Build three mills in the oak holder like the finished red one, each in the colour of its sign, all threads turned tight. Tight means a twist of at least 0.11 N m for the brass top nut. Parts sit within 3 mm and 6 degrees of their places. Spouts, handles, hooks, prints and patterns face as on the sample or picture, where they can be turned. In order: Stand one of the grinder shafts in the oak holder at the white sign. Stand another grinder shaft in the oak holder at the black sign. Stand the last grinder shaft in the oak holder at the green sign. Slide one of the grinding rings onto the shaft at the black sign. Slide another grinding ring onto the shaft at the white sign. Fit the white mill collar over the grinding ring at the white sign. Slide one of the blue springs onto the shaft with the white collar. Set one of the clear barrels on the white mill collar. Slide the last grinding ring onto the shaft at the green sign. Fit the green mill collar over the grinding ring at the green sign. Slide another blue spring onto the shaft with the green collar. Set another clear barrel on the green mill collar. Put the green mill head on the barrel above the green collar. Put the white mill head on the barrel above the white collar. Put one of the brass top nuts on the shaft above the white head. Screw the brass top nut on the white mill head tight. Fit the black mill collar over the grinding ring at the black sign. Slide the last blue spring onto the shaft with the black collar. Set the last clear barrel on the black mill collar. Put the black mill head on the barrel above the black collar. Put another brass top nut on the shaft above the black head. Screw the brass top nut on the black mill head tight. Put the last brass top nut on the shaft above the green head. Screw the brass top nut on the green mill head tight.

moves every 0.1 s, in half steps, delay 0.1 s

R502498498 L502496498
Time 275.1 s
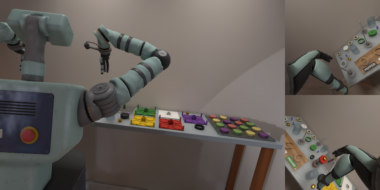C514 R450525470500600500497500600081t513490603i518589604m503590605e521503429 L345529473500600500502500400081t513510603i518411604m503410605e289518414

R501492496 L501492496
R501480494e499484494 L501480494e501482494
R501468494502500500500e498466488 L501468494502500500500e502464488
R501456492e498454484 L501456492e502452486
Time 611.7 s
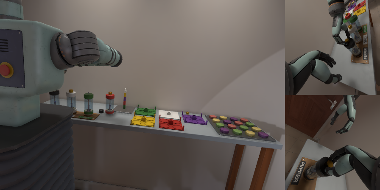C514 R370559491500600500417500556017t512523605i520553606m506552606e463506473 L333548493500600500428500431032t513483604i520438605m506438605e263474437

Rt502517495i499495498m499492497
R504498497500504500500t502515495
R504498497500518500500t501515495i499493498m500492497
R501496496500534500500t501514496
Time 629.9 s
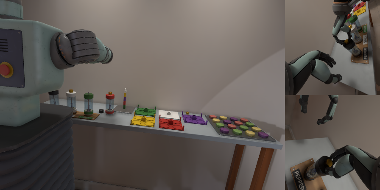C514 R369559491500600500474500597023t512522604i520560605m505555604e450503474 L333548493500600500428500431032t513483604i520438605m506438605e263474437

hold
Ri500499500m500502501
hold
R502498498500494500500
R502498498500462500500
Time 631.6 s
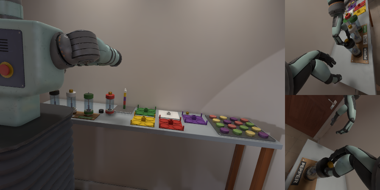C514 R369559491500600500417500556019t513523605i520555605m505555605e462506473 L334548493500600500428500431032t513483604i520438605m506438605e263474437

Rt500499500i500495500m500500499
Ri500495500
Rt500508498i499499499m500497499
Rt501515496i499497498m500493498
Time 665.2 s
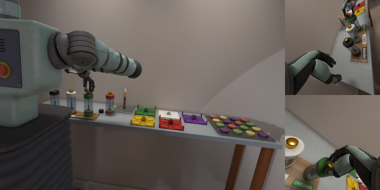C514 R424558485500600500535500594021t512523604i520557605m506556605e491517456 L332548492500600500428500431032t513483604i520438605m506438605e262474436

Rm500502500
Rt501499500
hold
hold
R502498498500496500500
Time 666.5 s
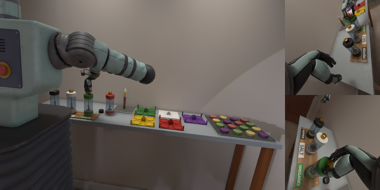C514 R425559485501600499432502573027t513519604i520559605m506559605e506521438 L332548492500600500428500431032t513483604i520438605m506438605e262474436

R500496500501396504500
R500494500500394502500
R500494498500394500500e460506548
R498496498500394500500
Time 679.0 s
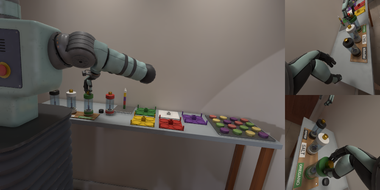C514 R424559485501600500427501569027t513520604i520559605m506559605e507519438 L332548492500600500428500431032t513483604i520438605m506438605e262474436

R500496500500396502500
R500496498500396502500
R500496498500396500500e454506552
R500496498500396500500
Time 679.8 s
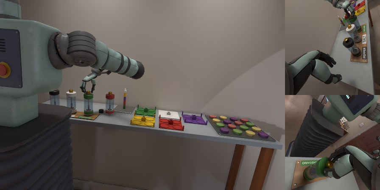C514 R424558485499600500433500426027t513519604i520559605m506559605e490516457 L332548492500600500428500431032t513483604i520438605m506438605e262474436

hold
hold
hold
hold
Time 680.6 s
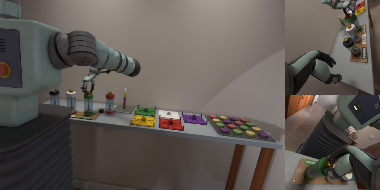C514 R424558485500600500443500418021t513522604i520556605m506555606e489516458 L332548492500600500428500431032t513483604i520438605m506438605e262474436

Rt500498500i500496500m500499499
Ri500495500
Rt500502500i499500500m500498500
R502498498500504500500t501508498i499499499m500496499
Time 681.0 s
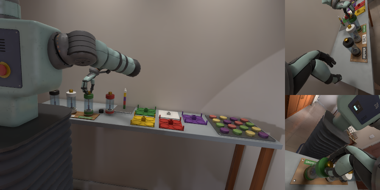C514 R424558485500600500443500418018t513522604i521552605m506553605e489516458 L332548492500600500428500431032t513483604i520438605m506438605e262474436

R502498498500530500500t501510498
R502498498500560500500i500498499m499496498
R502498498502584500500t501509498i500496499m499495498
R504498497502598500500t501509498m499494498
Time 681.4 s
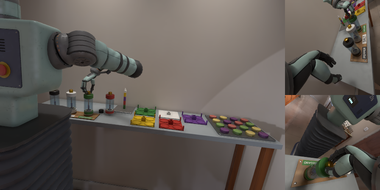C514 R424559485501600500426500433016t513524604i520553605m506553605e493517454 L332549492500600500428500431032t513483604i520438605m506438605e262474436

R504498497502602502500t501511497i499495499
R502498498500602502500m500493498e547504443
R500498498500604502500
R500498498502604502500m500493497
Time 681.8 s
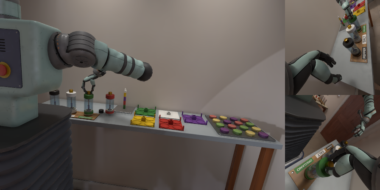C514 R425559485501600500400501502015t513525604i520552605m505553605e504518442 L332548492500600500428500431032t513483604i520438605m506438605e262474436

R500498498502602500500e514502480
R500498498500604500500
R502498498500604502500
R500498498502604502500
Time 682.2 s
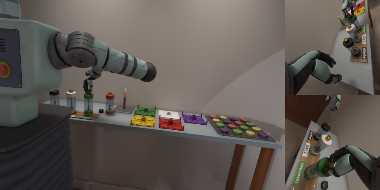C514 R424559485501600499438501579015t513525604i520552605m505552605e507519439 L332548492500600500428500431032t513483604i520438605m506438605e262474436

R500498498502606500500
R500498498500604498500
R500498500500592498500
R500498500502574498500
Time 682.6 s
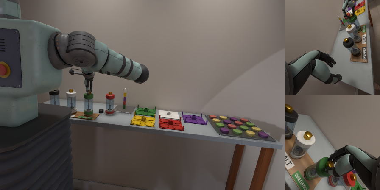C514 R424559485499600499511501599015t513525604i520552605m505552605e495520452 L332548492500600500428500431032t513483604i520438605m506438605e262474436

R502496498502542498500
Rt500508498i499497499m500495498
R504498497500502498500t500503499i500499499m500498499
Rt500499500i500501500m500501500
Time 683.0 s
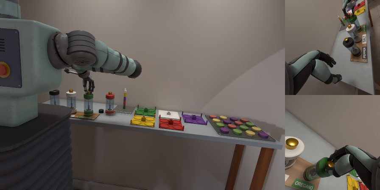C514 R424559485499600500537500593015t513525604i520552605m505552605e491517456 L332549492500600500428500431032t513483604i520438605m506438605e262474436

Rt500499500i500501500m500501500
Rt500498500i500502500m500502500
Rt500498500i500503500m500503500
Rt500496500i500504500m500504500
Rt500497500
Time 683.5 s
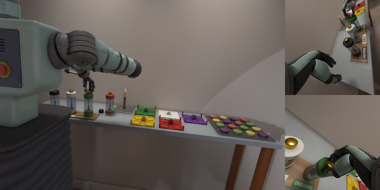C514 R424559485500600500537500593021t513522604i520555605m505555605e490517456 L332548492500600500428500431032t513483604i520438605m506438605e262474436

Rt500499500i500503500m500503500
hold
hold
Rm500501500
R500498498500494500500
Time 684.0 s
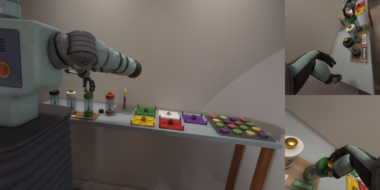C514 R424559485500600500537500593026t513520604i520559605m505559605e490517456 L332548492500600500428500431032t513483604i520438605m506438605e262474436

R500498498500470500500
R501498496500442500500
R503498496500418500500
R504496497500404500500
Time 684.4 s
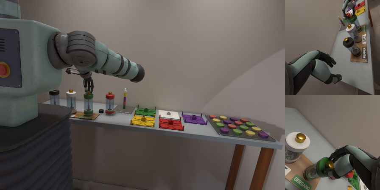C514 R424559485500600499507501600026t513520604i520559605m505559605e495522451 L332549492500600500428500431032t513483604i520438605m506438605e262474436

R502496498500398502500
R502496498500398502500
R500496500500398502500e528484470
R500496500500398502500
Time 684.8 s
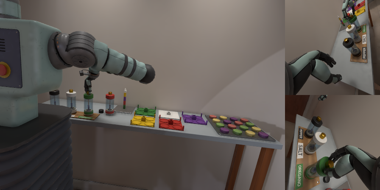C514 R425559485501600500436501577026t513520604i520559605m505559605e506520439 L332548492500600500428500431032t513483604i520438605m506438605e262474436

R500498500500398502500
R500496500500398502500
R500496498498398502500e469506538
R500496498500398500500
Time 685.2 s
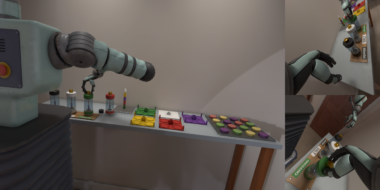C514 R425559485501600500401501511026t513520604i520559605m505559605e506518440 L332548492500600500428500431032t513483604i520438605m506438605e262474436

R500496498500398500500
R499496496500400500500
R499496496500412500500
R500496498500428498500
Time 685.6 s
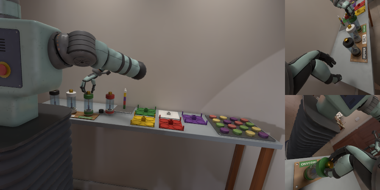C514 R424558485499600500420500440026t513520604i520559605m505559605e496518451 L332548492500600500428500431032t513483604i520438605m506438605e262474436

R500496498500458498500
hold
R503498496502498500500
hold
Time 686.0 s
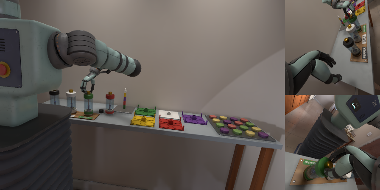C514 R424558485500600500439500421026t513520604i520559605m505559605e490516457 L332548492500600500428500431032t513483604i520438605m506438605e262474436

R502498498
Rt500502500i500498500m500497500
R502498498498500498500t500505500i500496500m500495500
hold
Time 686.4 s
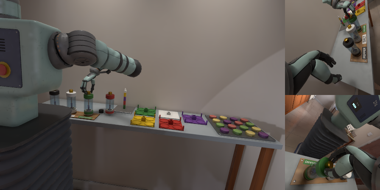C514 R424558485500600500439500421025t513521604i520558605m505558605e490516457 L332548492500600500428500431032t513483604i520438605m506438605e262474436

R502498498t500504500i500496500m500495500
Rt500504500i500496500m500495500
Rt500499500i500496500m500500499
Ri500496500m500501499
R502500498t500504499i499500500m500497499
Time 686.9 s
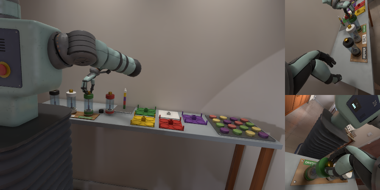C514 R424558485500600500439500421018t513523605i520552605m505554605e490516457 L332548492500600500428500431032t513483604i520438605m506438605e262474436

R502500498500506500500t501510498i499498499m500494499
R502498498500530500500t501509498i499499499m500495499
R502498498502558500500t501509498i500497499m500495499
R502498498502582500500m500495498
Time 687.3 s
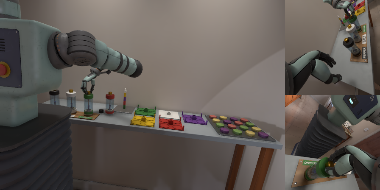C514 R424559485501600500427500432016t513525604i520553605m505554605e492516455 L332549492500600500428500431032t513483604i520438605m506438605e262474436

R504498497500596500500t501509498i499496499m500494498
R502498498500600500500t501511497i499495499e551508443
R502498498502602500500t501512496m499493497
R502498498502602500500
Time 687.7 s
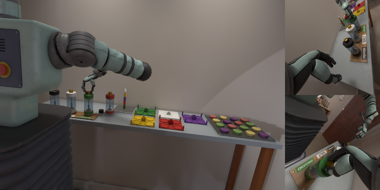C514 R425559485502600500400502507015t513525604i520553605m506553605e505518442 L332548492500600500428500431032t513483604i520438605m506438605e262474436

R500498498502602502500i499495498e524494469
R500498498502602502500t501511497
R502498498502602500500
R502498498500602500500
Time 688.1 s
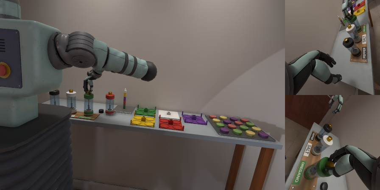C514 R425559485501600499426501568014t513526604i520552605m505553605e508517438 L332548492500600500428500431032t513483604i520438605m506438605e262474436

R500498498500602500500
R500498498502602500500
R500498500502600498500
R500498500500590498500
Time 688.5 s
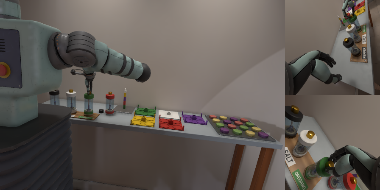C514 R425559485500600499494501600014t512525604i520552605m505553605e502520445 L332548492500600500428500431032t513483604i520438605m506438605e262474436

R500496498502572498500
R502496498502542498500
Rt501509498i499497499m500495498e485494512
Rt500503500i500499500m500498500
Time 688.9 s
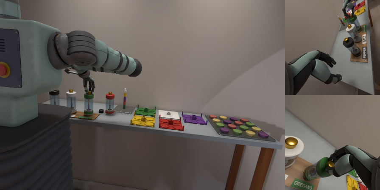C514 R424559485500600500537500593014t512525604i520552605m505553605e491516456 L332549492500600500428500431032t513483604i520438605m506438605e262474436

R501498496t500499500i500501500m500501500
Rt500499500i500501500m500501500
Rt500498500i500502500m500502500
Rt500498500i500503500m500503500
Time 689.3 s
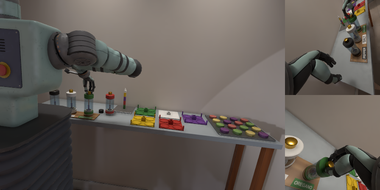C514 R425559485500600500537500593018t512523605i520554605m505554605e490516457 L332548492500600500428500431032t513483604i520438605m506438605e262474436

Rt500496500i500504500m500504500
hold
Ri500501500
Ri500501500
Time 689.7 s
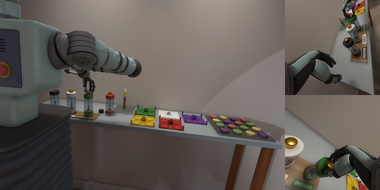C514 R425559485500600500537500593025t512520605i520557605m505558605e490516457 L332548492500600500428500431032t513483604i520438605m506438605e262474436

Rm500501500
Rt501500500i500501500
R502496498500496500500i500501500
R502496498500472500500m501500500
R499498496500444500500
R501498496500422500500
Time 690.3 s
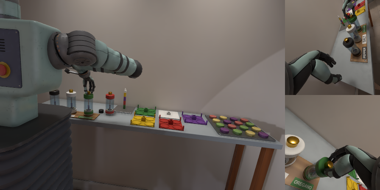C514 R424559485500600499523501597027t513519605i520559605m505559605e495521451 L332549492500600500428500431032t513483604i520438605m506438605e262474436

R504498497500408500500
R504498497500402502500
R502496498500400502500
R500496500500400502500
